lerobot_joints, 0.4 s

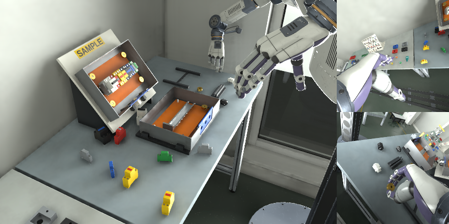R joints 54 83 -98 61 147 -70 -130, 325 -595 49, 0 -1 -100, 13 99 -1, 16, tips 15 31 124, 24 63 125, 6 62 125, -9 40 60, -21 40 54. L joints 11 114 22 123 105 -74 40, 414 333 514, 0 0 -100, -100 0 0, 96, tips 15 12 123, 21 -106 124, 4 -106 125, -13 -107 122, -28 -104 102. Torso joints 781. Base. Camera 624 859 837, -3 -81 -59, -100 3 0
{"right_j1.pos": 54.3, "right_j2.pos": 83.2, "right_j3.pos": -98.4, "right_j4.pos": 61.4, "right_j5.pos": 146.6, "right_j6.pos": -69.8, "right_j7.pos": -130.3, "right_grip.pos": 17, "right_thumb_x.pos": 15.2, "right_thumb_y.pos": 30.8, "right_thumb_z.pos": 123.6, "right_index_x.pos": 24.3, "right_index_y.pos": 62.7, "right_index_z.pos": 125.3, "right_middle_x.pos": 6.3, "right_middle_y.pos": 61.6, "right_middle_z.pos": 124.7, "right_ring_x.pos": -9.4, "right_ring_y.pos": 40.0, "right_ring_z.pos": 60.4, "right_little_x.pos": -20.5, "right_little_y.pos": 39.6, "right_little_z.pos": 54.3, "left_j1.pos": 11.0, "left_j2.pos": 113.9, "left_j3.pos": 22.0, "left_j4.pos": 122.5, "left_j5.pos": 105.4, "left_j6.pos": -73.8, "left_j7.pos": 40.2, "left_grip.pos": 100, "left_thumb_x.pos": 15.0, "left_thumb_y.pos": 12.0, "left_thumb_z.pos": 123.1, "left_index_x.pos": 21.1, "left_index_y.pos": -105.6, "left_index_z.pos": 124.2, "left_middle_x.pos": 4.0, "left_middle_y.pos": -106.2, "left_middle_z.pos": 125.3, "left_ring_x.pos": -12.6, "left_ring_y.pos": -106.9, "left_ring_z.pos": 121.5, "left_little_x.pos": -28.1, "left_little_y.pos": -104.4, "left_little_z.pos": 102.2, "t1.pos": 780.6, "forward.pos": 0.0, "left.pos": 0.0, "turn_left.pos": 0.0}

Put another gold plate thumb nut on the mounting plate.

{"right_j1.pos": 60.2, "right_j2.pos": 80.1, "right_j3.pos": -93.9, "right_j4.pos": 71.1, "right_j5.pos": 135.9, "right_j6.pos": -69.0, "right_j7.pos": -117.5, "right_grip.pos": 2, "right_thumb_x.pos": 16.3, "right_thumb_y.pos": 45.2, "right_thumb_z.pos": 119.2, "right_index_x.pos": 22.7, "right_index_y.pos": 54.3, "right_index_z.pos": 122.8, "right_middle_x.pos": 6.0, "right_middle_y.pos": 55.0, "right_middle_z.pos": 121.7, "right_ring_x.pos": -10.4, "right_ring_y.pos": 40.0, "right_ring_z.pos": 57.4, "right_little_x.pos": -20.4, "right_little_y.pos": 39.6, "right_little_z.pos": 52.8, "left_j1.pos": 11.1, "left_j2.pos": 113.8, "left_j3.pos": 22.0, "left_j4.pos": 122.6, "left_j5.pos": 105.3, "left_j6.pos": -73.9, "left_j7.pos": 40.2, "left_grip.pos": 100, "left_thumb_x.pos": 15.0, "left_thumb_y.pos": 12.0, "left_thumb_z.pos": 123.1, "left_index_x.pos": 21.1, "left_index_y.pos": -105.6, "left_index_z.pos": 124.2, "left_middle_x.pos": 4.0, "left_middle_y.pos": -106.2, "left_middle_z.pos": 125.3, "left_ring_x.pos": -12.6, "left_ring_y.pos": -106.9, "left_ring_z.pos": 121.5, "left_little_x.pos": -28.2, "left_little_y.pos": -104.4, "left_little_z.pos": 102.2, "t1.pos": 780.6, "forward.pos": 0.0, "left.pos": 0.1, "turn_left.pos": 0.0}
